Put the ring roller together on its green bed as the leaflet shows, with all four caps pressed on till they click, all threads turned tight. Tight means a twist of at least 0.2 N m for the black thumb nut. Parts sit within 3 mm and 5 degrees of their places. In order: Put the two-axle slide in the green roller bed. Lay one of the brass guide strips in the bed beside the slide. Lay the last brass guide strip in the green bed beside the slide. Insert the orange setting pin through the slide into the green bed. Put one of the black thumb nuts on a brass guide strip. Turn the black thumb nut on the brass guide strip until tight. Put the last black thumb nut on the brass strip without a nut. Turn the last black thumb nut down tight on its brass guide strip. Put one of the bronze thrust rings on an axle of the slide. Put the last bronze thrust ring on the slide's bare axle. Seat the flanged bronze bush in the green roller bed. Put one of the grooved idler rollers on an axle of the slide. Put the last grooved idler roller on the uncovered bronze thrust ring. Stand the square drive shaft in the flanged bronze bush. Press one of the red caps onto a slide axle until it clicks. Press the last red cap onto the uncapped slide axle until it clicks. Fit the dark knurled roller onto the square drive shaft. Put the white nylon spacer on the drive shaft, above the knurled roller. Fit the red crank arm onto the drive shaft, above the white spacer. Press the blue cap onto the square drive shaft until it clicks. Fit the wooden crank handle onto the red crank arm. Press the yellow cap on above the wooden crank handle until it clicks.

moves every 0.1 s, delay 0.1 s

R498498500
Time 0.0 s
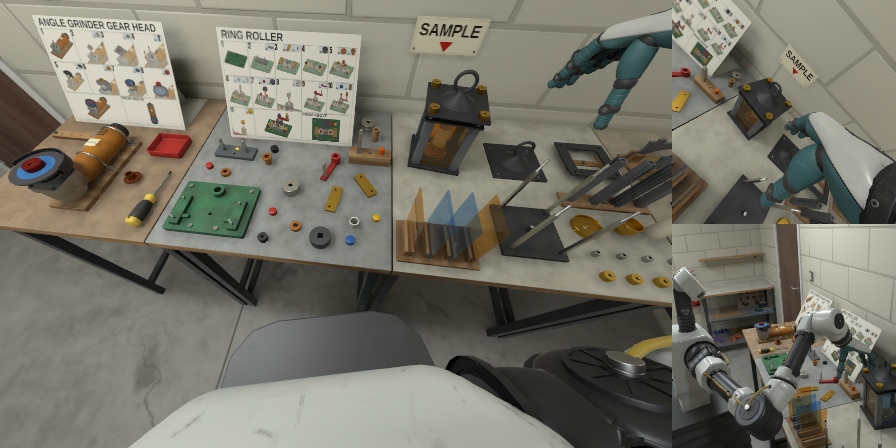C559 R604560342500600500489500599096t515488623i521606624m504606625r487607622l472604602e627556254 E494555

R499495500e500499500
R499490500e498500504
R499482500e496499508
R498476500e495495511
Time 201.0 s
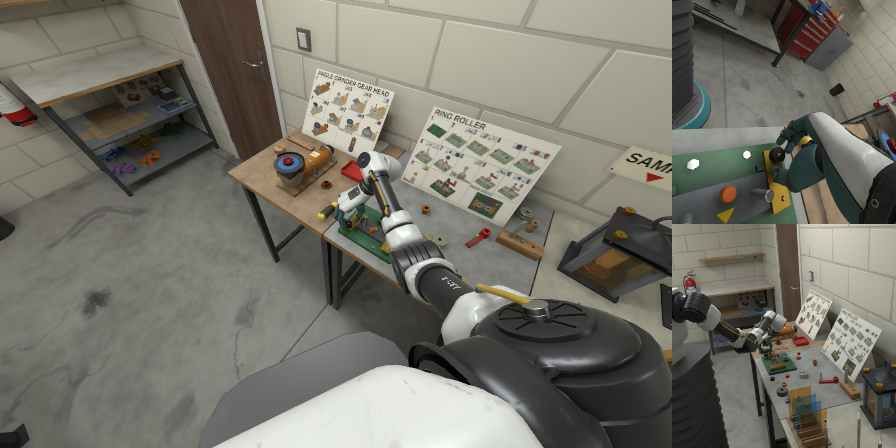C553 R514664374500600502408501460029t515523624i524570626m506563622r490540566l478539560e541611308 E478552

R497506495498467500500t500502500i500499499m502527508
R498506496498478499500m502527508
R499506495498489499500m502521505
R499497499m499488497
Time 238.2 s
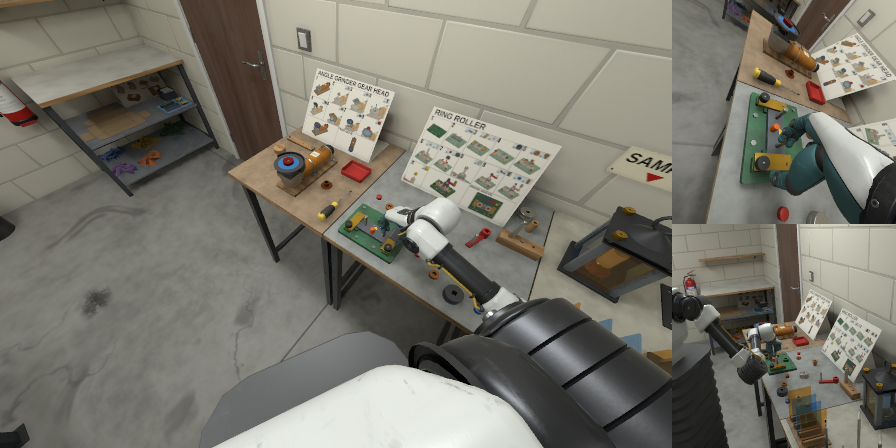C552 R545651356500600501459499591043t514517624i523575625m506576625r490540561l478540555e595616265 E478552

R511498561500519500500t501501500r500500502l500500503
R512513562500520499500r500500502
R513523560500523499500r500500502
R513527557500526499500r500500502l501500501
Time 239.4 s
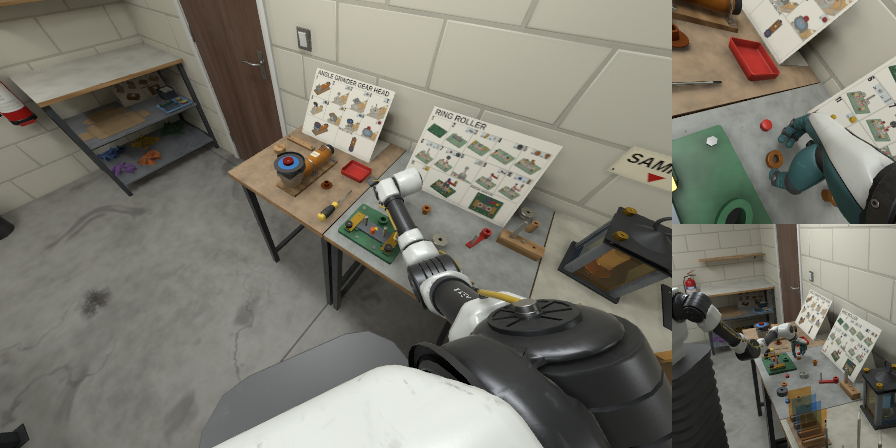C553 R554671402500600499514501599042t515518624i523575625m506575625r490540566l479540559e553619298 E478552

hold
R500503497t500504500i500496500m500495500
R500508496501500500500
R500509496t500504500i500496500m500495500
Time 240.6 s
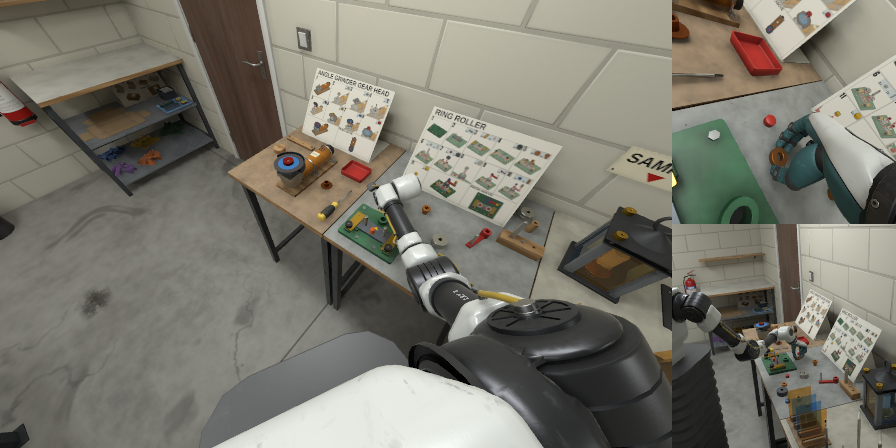C553 R554675402500600500514500599025t515524624i524565626m506564626r490540566l479540559e553620297 E478552

R499494499t501514497i499497499m500494498r500500497l500500497
R498487498500501500500t501512497i499496498r500500497
R495479495500504500500t501512497i500493498m500492497r500500497l501500498
R485466486500513500500t500512497r500500497l501501498
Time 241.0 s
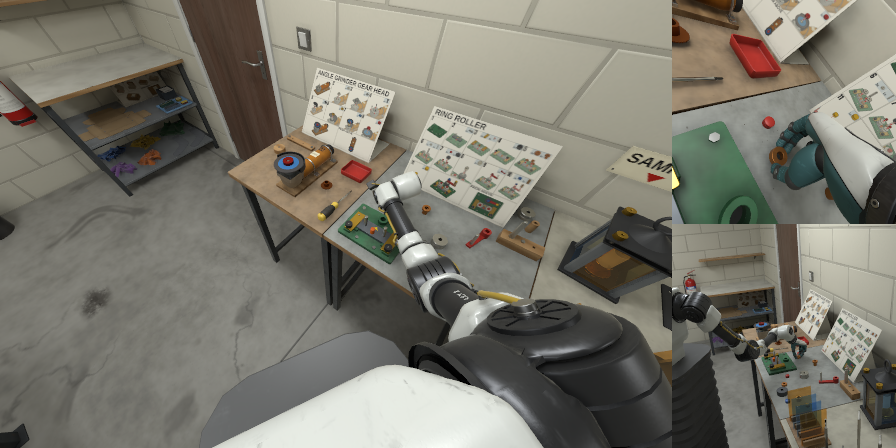C553 R553671401500600500516500599023t516527624i524565625m506563626r490540562l479540556e553620296 E478552

R472457475500523500500l501501498
R463457465500528500500t500513496r500500497l500500498
R459463461500528500500t501515496i498493498m499491497l500500498
R457478459499530500500t501517495i498492498r500501497l500500498
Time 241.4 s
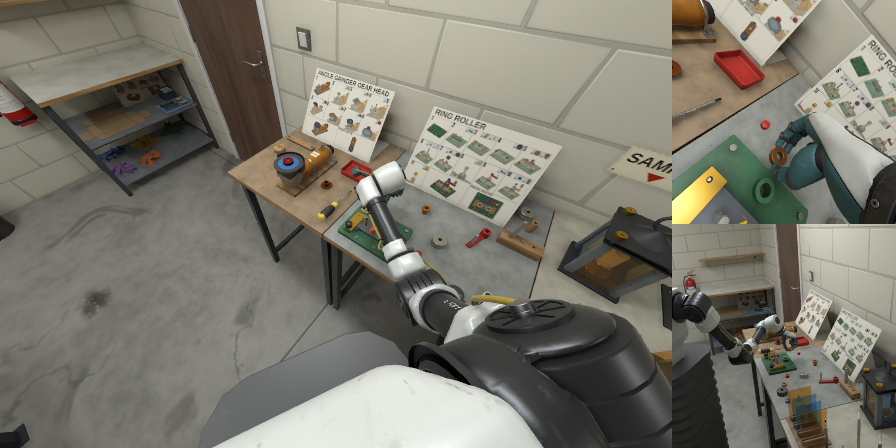C553 R541655389500600501548499588022t516526624i524564625m506563625r490540559l479540553e543626290 E478552

R458491461499530500500t501518495m499491496l500501498
R467501469499523499500m500491496
R479504480499514499500r500501499l500501499
R491504490499507500500
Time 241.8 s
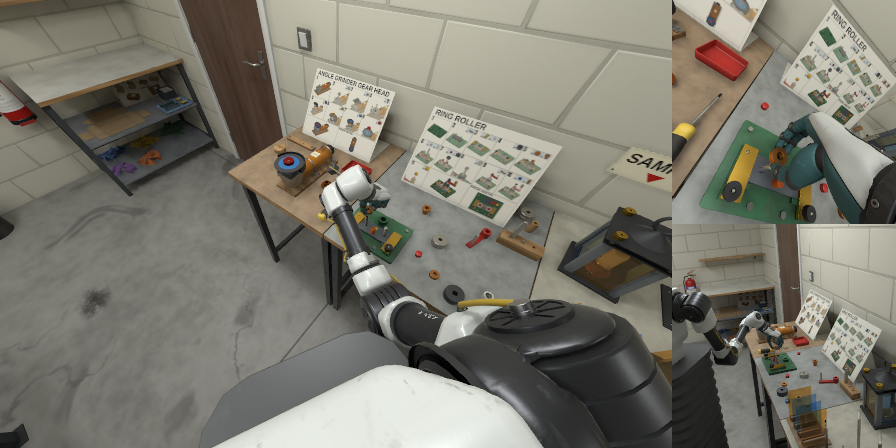C553 R528655377501600500574499567022t516527624i524564625m506562625r490541557l478542551e528627284 E478552

hold
Rr499502499
hold
hold
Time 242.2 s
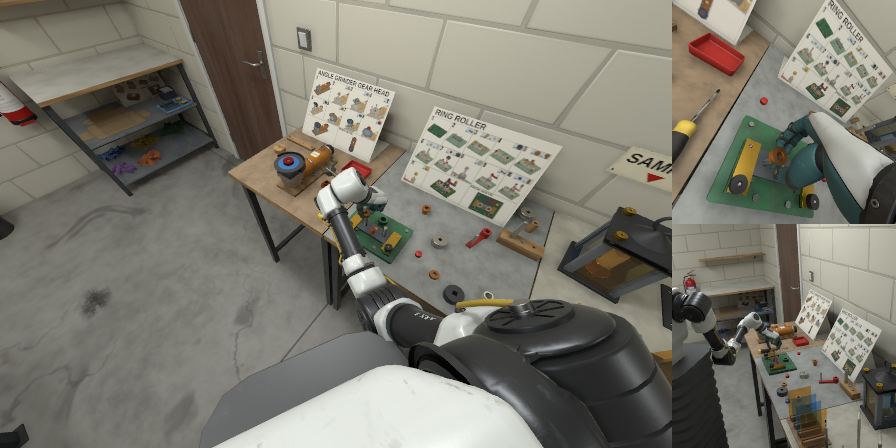C553 R528655377500600500575500566022t516527624i524564625m506562625r490543556l478542551e526627284 E478552

hold
R499498498
hold
hold
R500498498
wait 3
R500498498
R501500497501500500500
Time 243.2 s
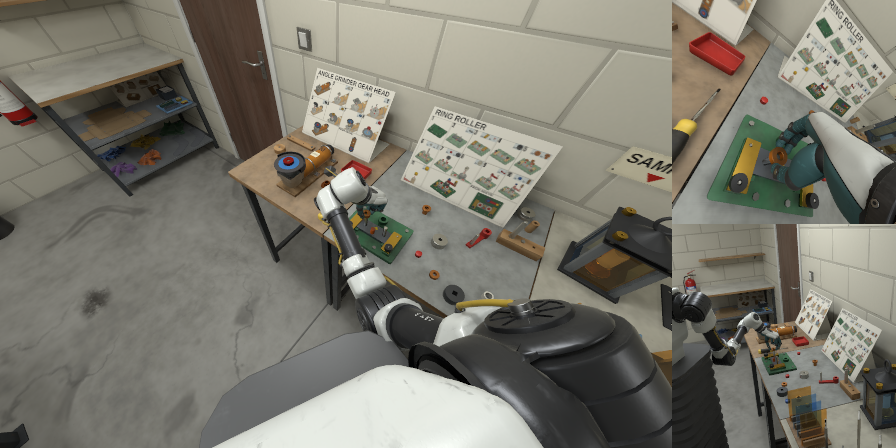C553 R528655376500600500575500566022t516527624i524564625m506562625r490543556l478542551e526627284 E478552

R502502497502500500500
R501503498
R500503498
R499504499
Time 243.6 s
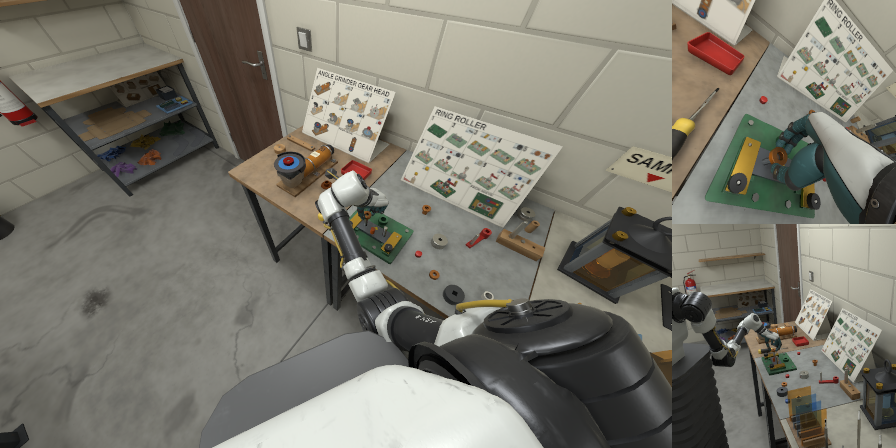C553 R528657376500600501575499566022t516527624i524564625m506562625r490543556l478542551e527628282 E478552

R499505499
R500505499
R500505498
R500504498
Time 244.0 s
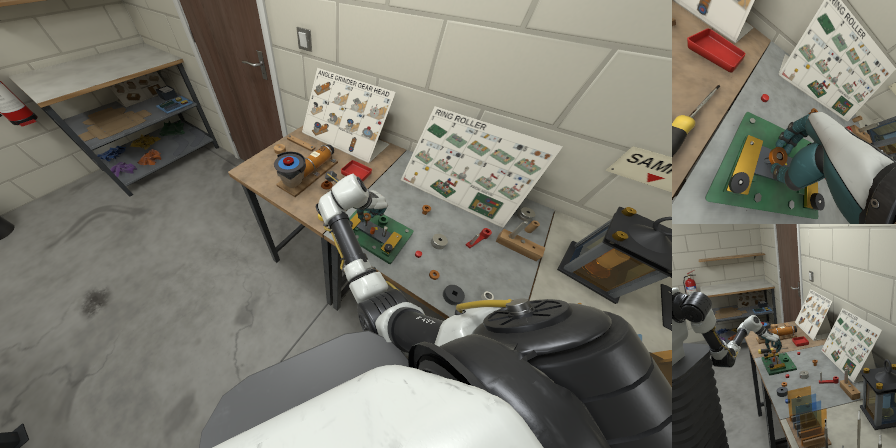C553 R529659376500600501575499566022t516527624i524564625m506562625r490543556l478542551e528628282 E478552

R499504499
R499504499
R499504499
R499504499
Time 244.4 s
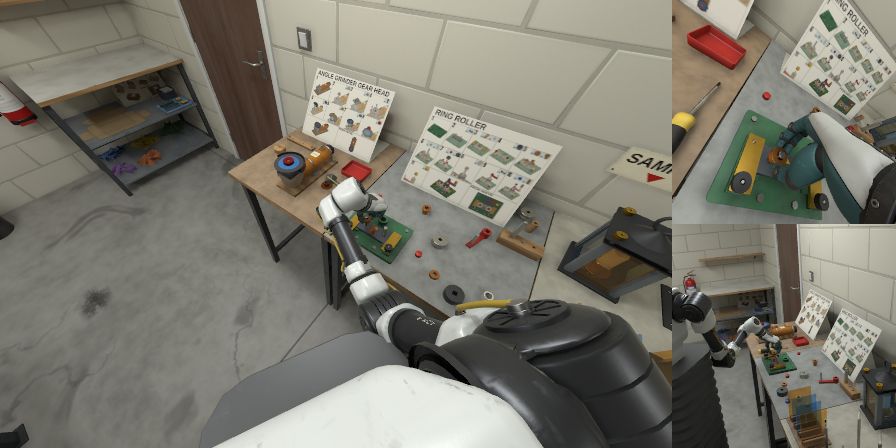C553 R529662376500600501575499566022t516527624i524564625m506562625r490543556l478542551e528629281 E478552

R499504499
R500504499
R500504498
R500504498
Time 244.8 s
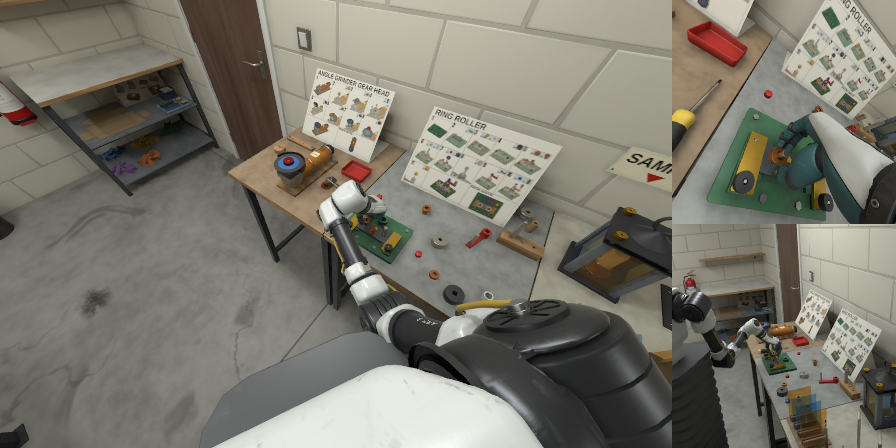C553 R529664376500600501575499566022t516527624i524564625m506562625r490543556l478542551e528629281 E478552

R499504499
R499505499
R499505499
R500504498
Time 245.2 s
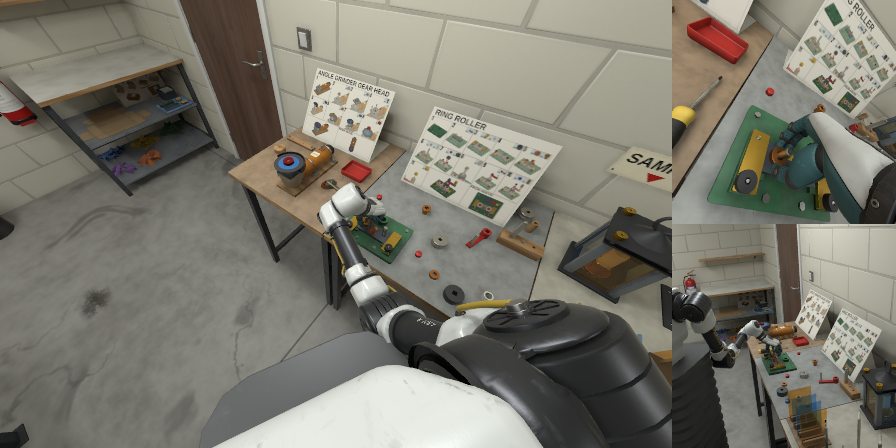C553 R528667376500600501575499566022t516527624i524564625m506562625r490543556l478542551e528629281 E478552

R500504498
hold
hold
hold
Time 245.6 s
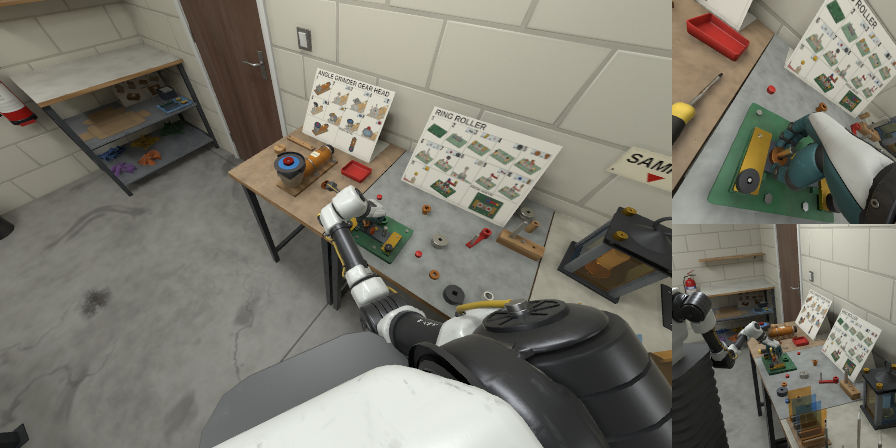C553 R529668376500600501575499566022t516527624i524564625m506562625r490543556l478542551e528629280 E478552

R499498499t500512497i499494498m500494498
R499497499t500504499i500498499m500498499
Rt500499500i500501500m500501500
R499495499t500497500i500503500m500503500
R499490499t500495500i500506500m500506500
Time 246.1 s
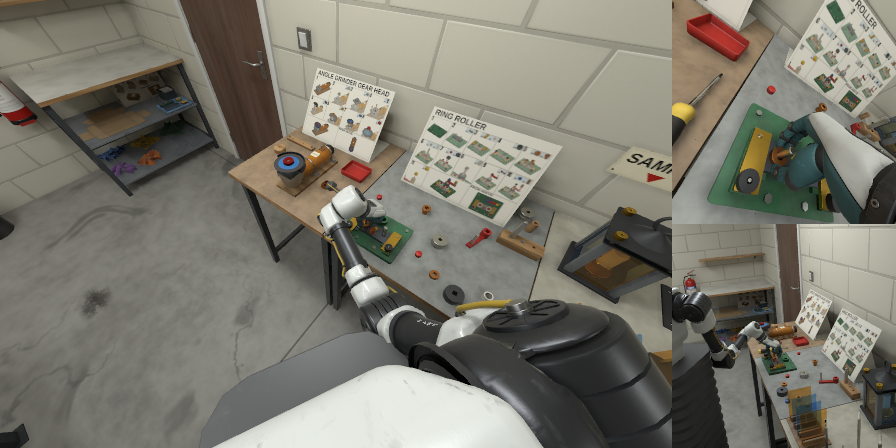C553 R528667376500600501575499566027t516524624i524567625m506565626r490543556l478542551e528629280 E478552

R500482499t500490500i500510500m500513499r500499502l500500503
R500471499t500495500i500507500m500510500r500498506l500499504
R503463496500499499500m500505500r500499504l501497506
R518468483500498499500r501497504l501498504
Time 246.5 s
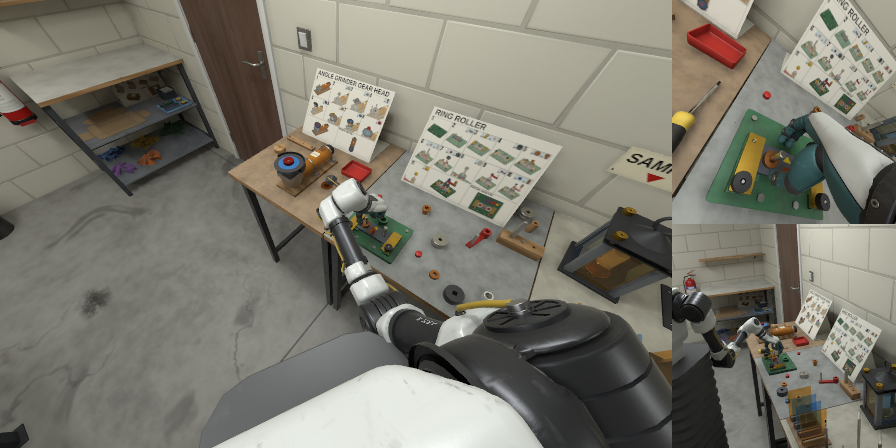C553 R529658375500600501574499567043t516518624i524575625m506576625r490541560l478540555e528628281 E478552

R535480468499496500500r500498504l500500502
R547493457499495500500l500500502
R551500454499495500500r500500502
R550509455500495500500r500501501
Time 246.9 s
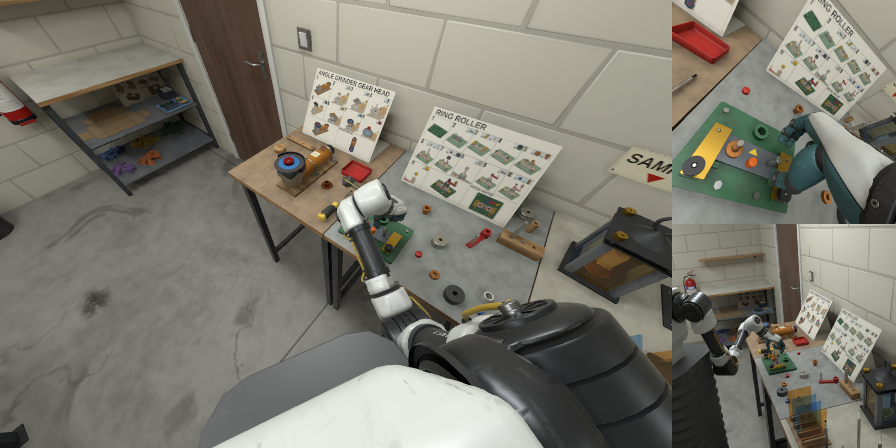C553 R546654361501600501570499571042t515518624i524575625m506576625r490539564l478539559e546634269 E478552

R547515457500495500500r500501501l501500501
R545519456499495500500r500501501
R544521456499495500500
R544523457499496500500r500500501
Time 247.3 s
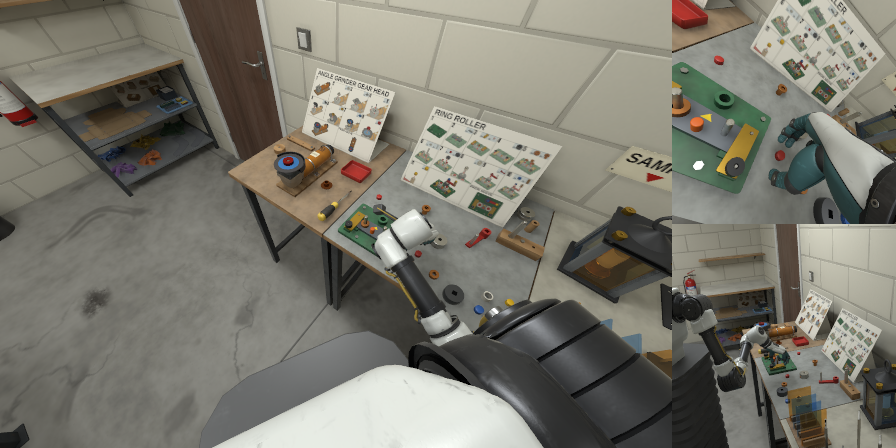C553 R564661344500600500565499576042t515518624i524575625m506576625r490540566l479539560e577629251 E478552

R542524459499496500500
R531519469
R520514479500498500500
R509507491
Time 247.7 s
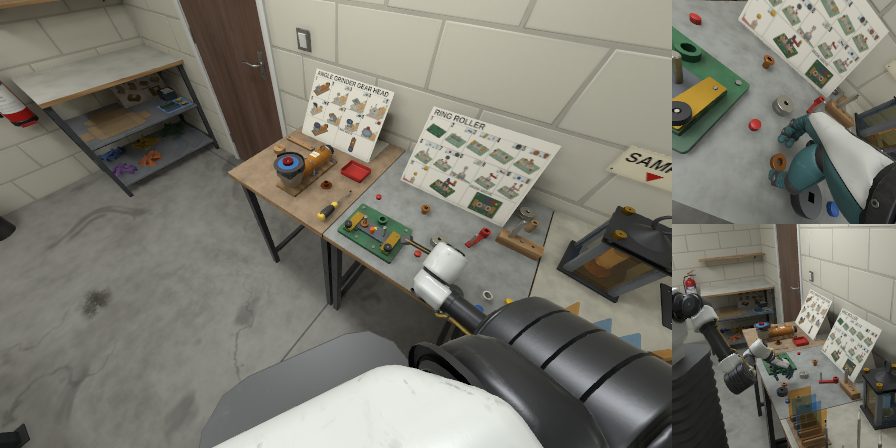C552 R578670330500600500562500579042t515518624i524575625m506576625r490540566l479539560e600612241 E478552

R502502497
hold
hold
hold
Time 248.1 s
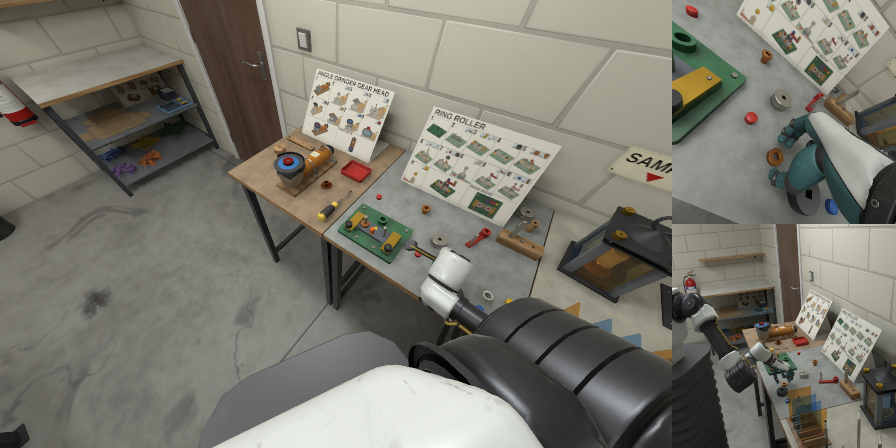C552 R579671330500600500562500579042t515518624i524575625m506576625r490540566l479539560e602610240 E478552

hold
R499499501
R499499502
R499500503
hold
R498499501
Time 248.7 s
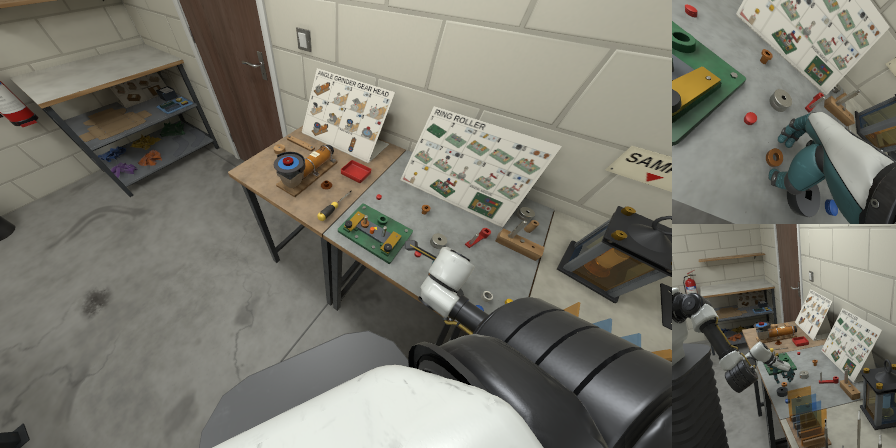C552 R579671331500600500562500579042t515518624i524575625m506576625r490540566l479539560e602611240 E478552

hold
hold
R499504500t500505500i500495500m500495500
R499509500500499500500
R499509500i500495500m500495500
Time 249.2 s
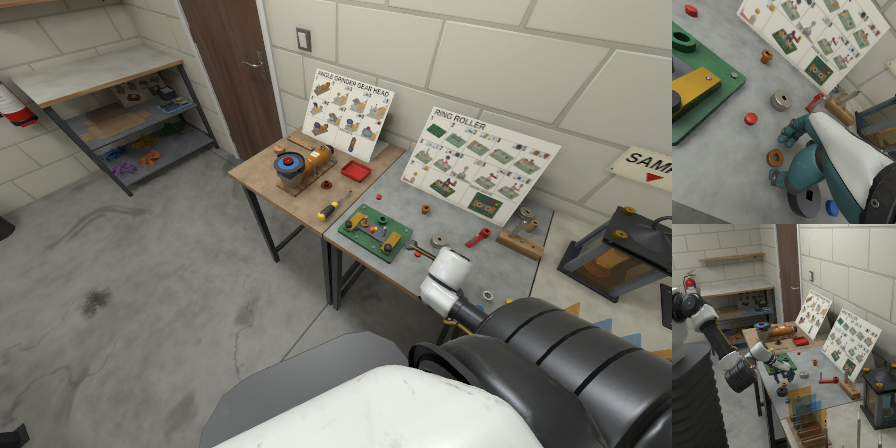C552 R579672330500600500562500579037t516520624i524572625m506573625r490540566l479539560e600612239 E478552

R499506500t499503500i500495500m500495500
R499503500t499503500i500495500m500495500
Rt500503500i500495500m500495500
Rt500504500i500495500m500495500
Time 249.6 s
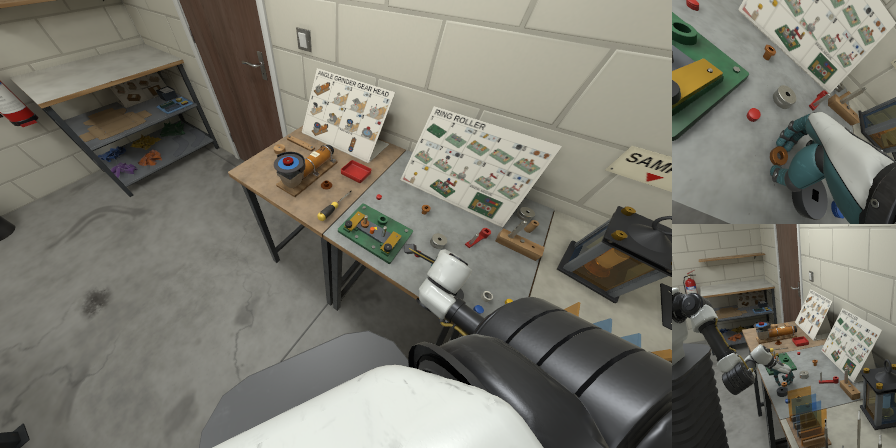C552 R579675330500600500561500579027t515524624i524566625m506567626r490540566l479539560e599613239 E478552

Rt500501500i500495500m500494500
Rt500504499i499499499m500498499
Rt501511497i499497498m500496497r500500498l500500498
R499497500t502518496i499494498m500494497r500500497
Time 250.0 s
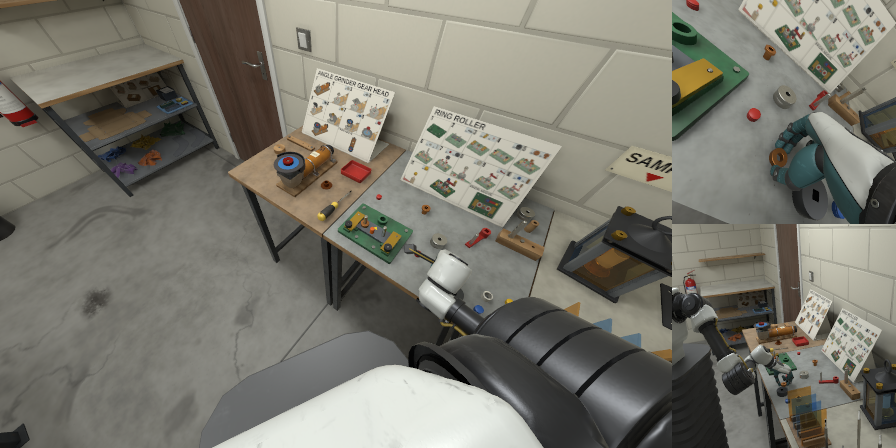C552 R579675330500600500561500579024t515525624i524564625m506564626r490540566l479539560e599613239 E478552

R498494501t502517496i499493498m500493497r500500497l501500497
R497489503i499491498m500492497r500500497
R493483506r500500497l501500498
R481473517500498500500t501516496m499491497r500500497l500500498
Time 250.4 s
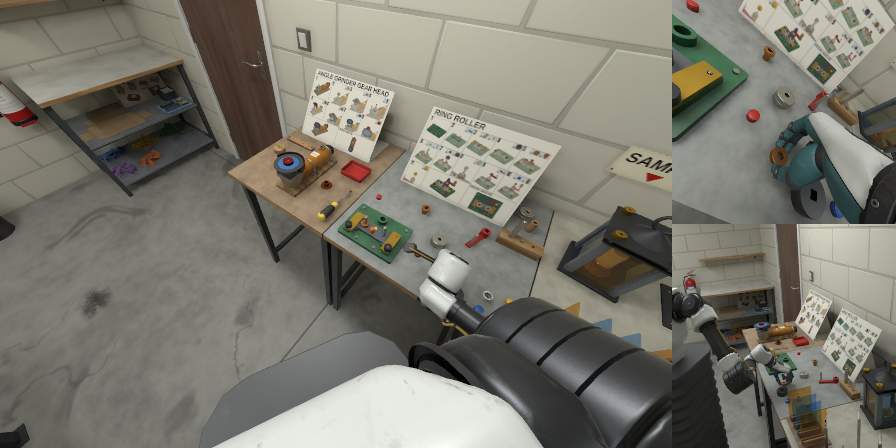C552 R579672331500600500561500579022t515527624i524564625m507564625r490540562l479539556e601612240 E478552

R468467529500496500500r500500497l500500498
R459466538499495499500
R456469540499495499500m500492497r500501497l500501498
R455473542500494500500
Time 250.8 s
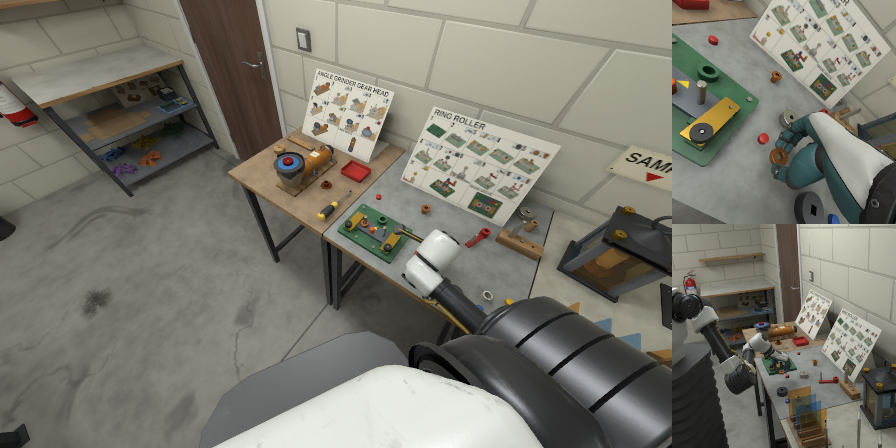C552 R566660342500600500557500582022t515527624i524564625m506564625r491540559l479539554e582626252 E478552

R456477542500494500500
R457486541500494500500r499501499l500501498
R459495538500494500500
R468503528
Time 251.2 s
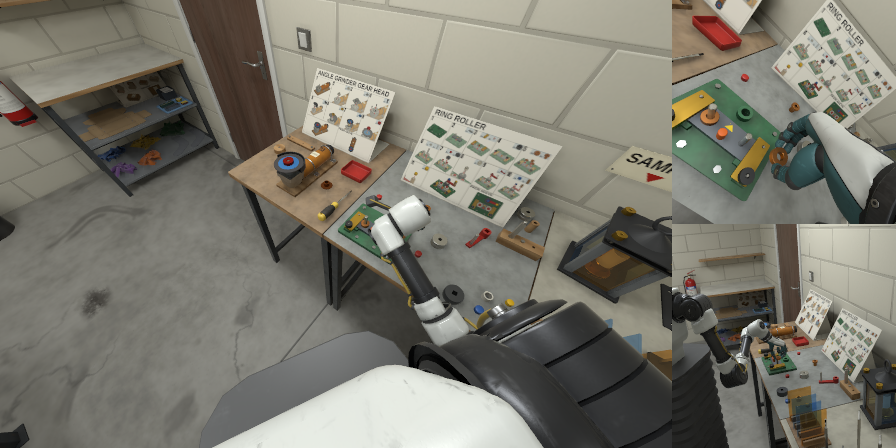C553 R548653360500600499549501587022t515527624i524564625m506564625r490541557l478541551e556634267 E478552

R479506516501498500500r500502499
R491504506501499500500
hold
R500498499
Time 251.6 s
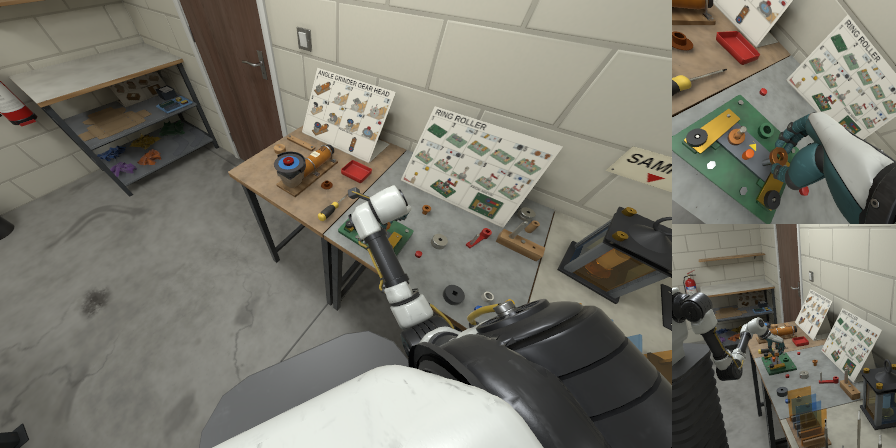C553 R543655365500600499547500588022t515527624i524564625m506564625r490543556l478541551e549634270 E478552

hold
hold
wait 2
R499498498
hold
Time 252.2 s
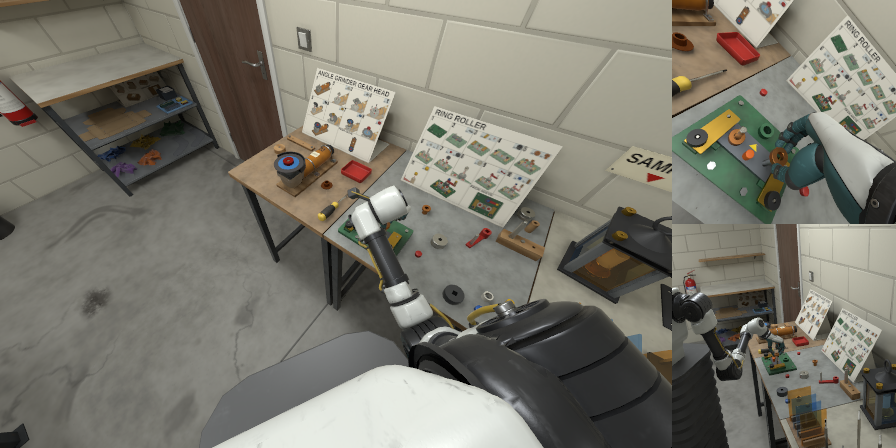C553 R542655365500600500547500588022t515527624i524564625m506564625r490543556l478541551e549634270 E478552

hold
hold
R500499499
R501500498501500502500
R501501497
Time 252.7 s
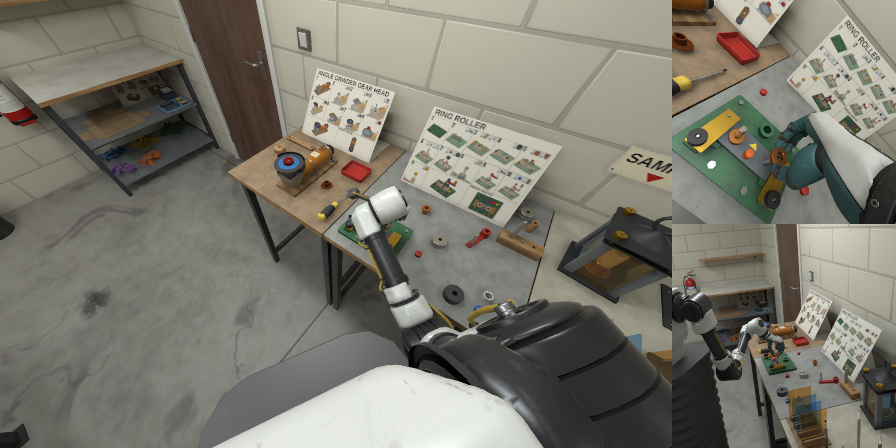C553 R543655364500600500547500588022t515527624i524564625m506564625r490543556l478541551e550634269 E478552

R500503498
R500504499
R499505499
R499505499
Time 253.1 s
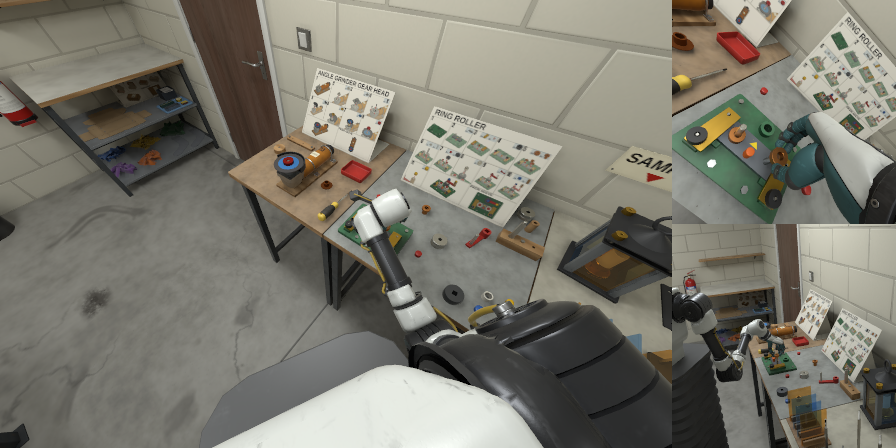C553 R543657364498600501547500588022t515527624i524564625m506564625r490543556l478541551e551634268 E478552

R499505499
R499505499
R499504499
R499504499
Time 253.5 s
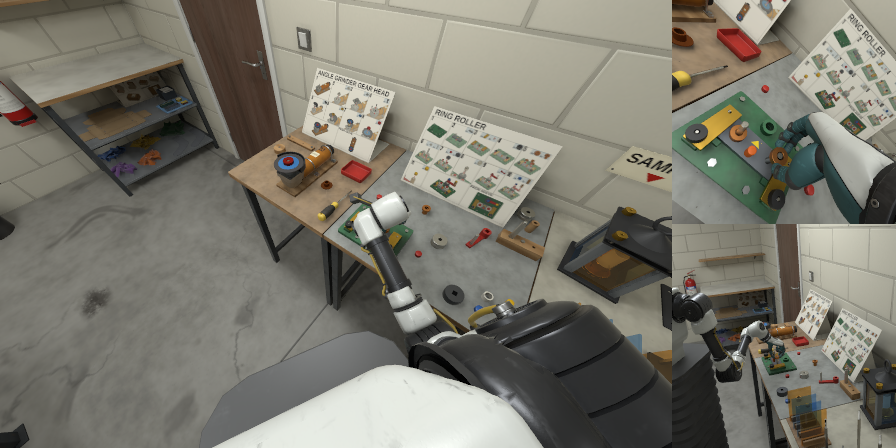C553 R543660364498600501547500588022t515527624i525564625m506564625r490543556l478541551e551634267 E478552

R499505499
R499505499
R499505499
R499504499
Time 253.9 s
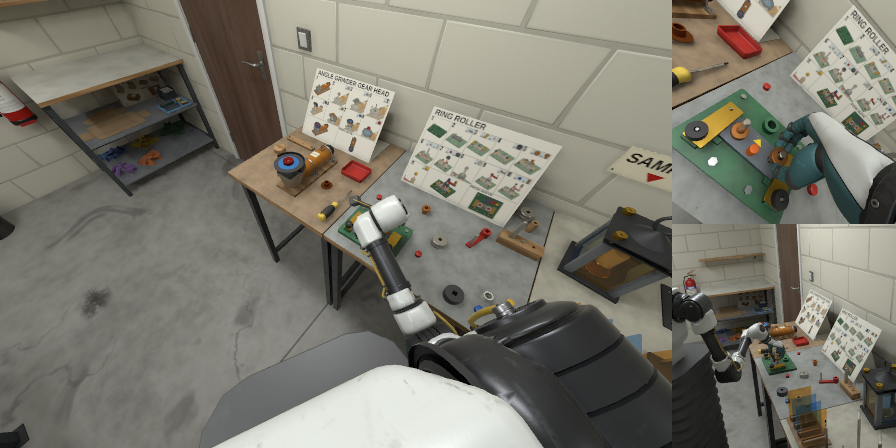C553 R543662364498600501547500588022t515527624i525564625m506564625r490543556l478541551e551634266 E478552

R499505499
R499505499
R499505499
R499504499
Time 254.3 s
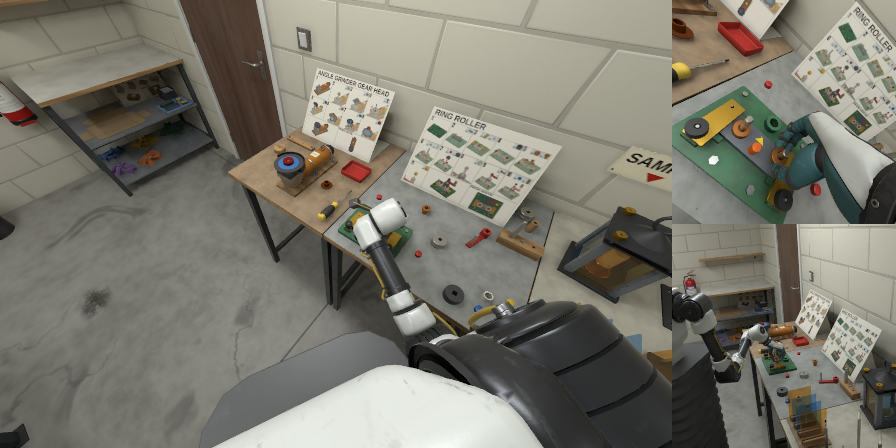C553 R543665364498600501547500588022t515527624i525564625m506564625r490543556l478541551e551635266 E478552

R500504499
R500505499
R499505499t503516495i498491497m500493497
R499504499
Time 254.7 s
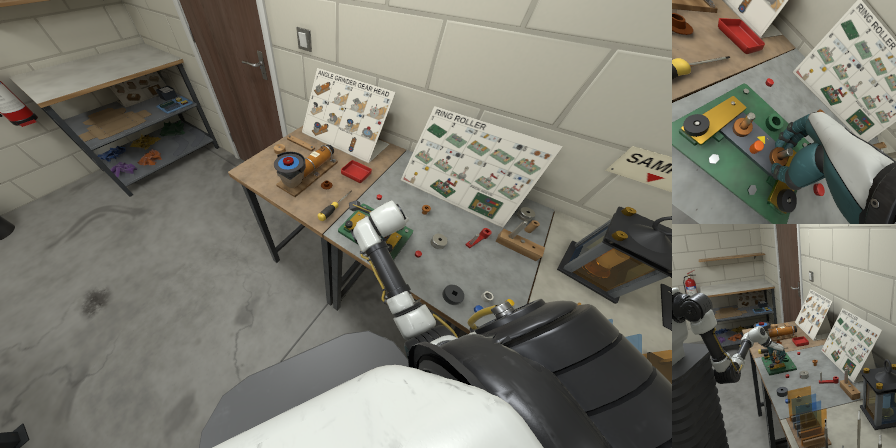C553 R543667364498600501547500588022t515527624i525564625m506564625r490543556l478541551e551635265 E478552

hold
hold
hold
Rt501511497i498493498m500495498
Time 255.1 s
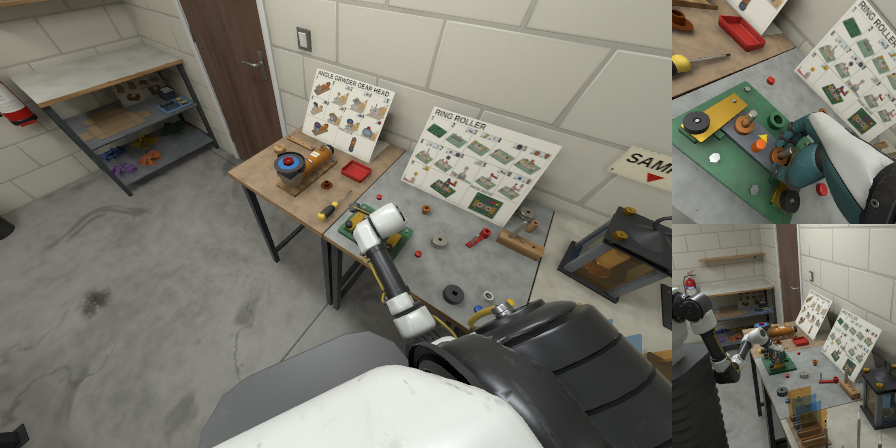C553 R543668364498600501547500588022t516527624i524564625m506564625r490543556l478541551e550635265 E478552

Rt500503499i499498499m500498499
R499497499t500499500i500501500m500501500
R499495499t500497500i501503500m500503500
R499490500t500495500i500506500m500506500
R499482500t500490500i500512499m500512499r500499502l501498503
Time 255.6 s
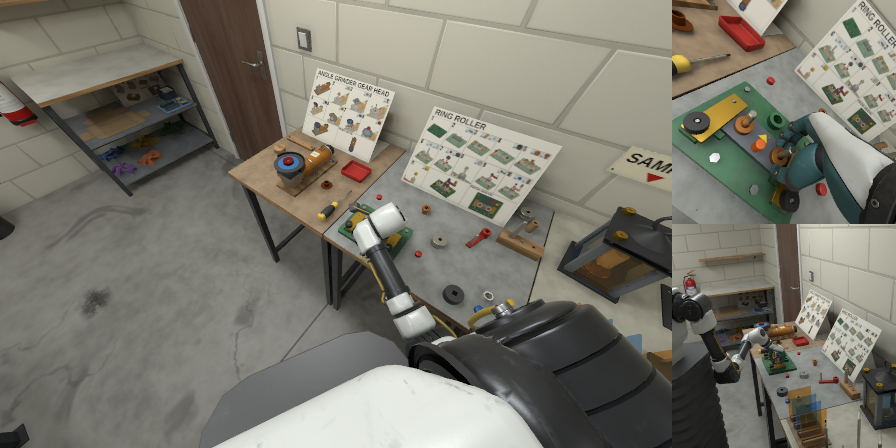C553 R543667364498600501547500588027t516525624i525567625m506567625r490543556l478541551e551635265 E478552

R499471500t500494500i499509500m500509500r500498506l500498505
R503463502i500504500r500499504l500499504
R519467514l500500502
R536477526r500498503l501500502
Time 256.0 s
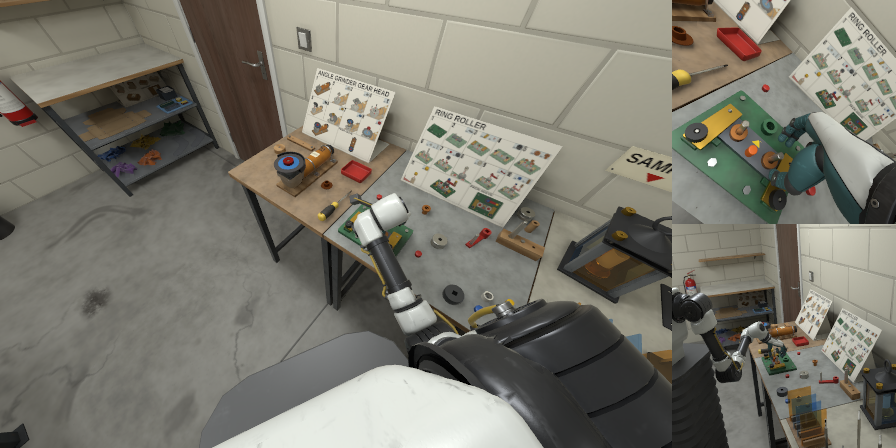C552 R546655366498600501547500588044t516518624i524576625m506577625r490541561l478539555e555633271 E478552

R549492534500501499500t499500500r500498504
R553501537l500500502
R554509538500500499500r500500502l500500502
R552513537
